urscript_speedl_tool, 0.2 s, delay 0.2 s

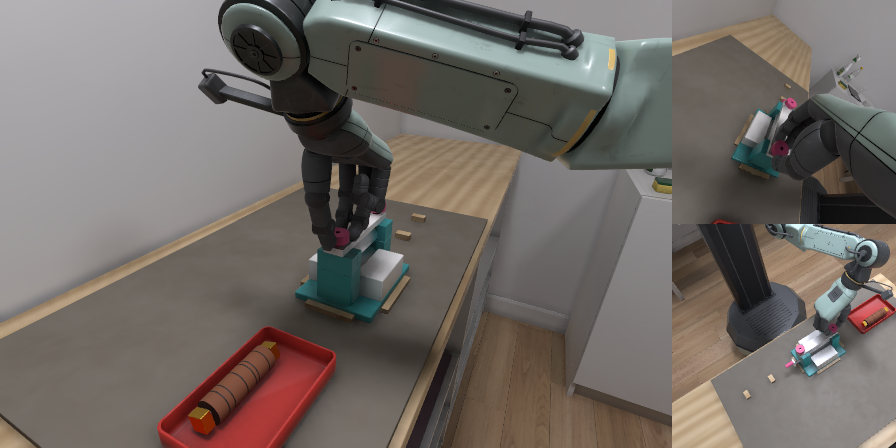R 9 208 444, 0 100 0, 57 0 82, 22, tips 19 35 148, 30 77 150, 8 75 150, -14 52 68. Camera 334, 1 41 91, 100 -2 0

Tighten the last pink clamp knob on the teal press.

speedl(in_tool([0.001, 0.002, -0.001, 0.00, 0.00, -0.73]), a=5)
rq_move(201)
set_thumb([0.000, 0.000, 0.000])
set_index([0.000, 0.000, 0.000])
set_middle([0.000, 0.000, 0.000])
set_ring([0.000, 0.000, 0.000])
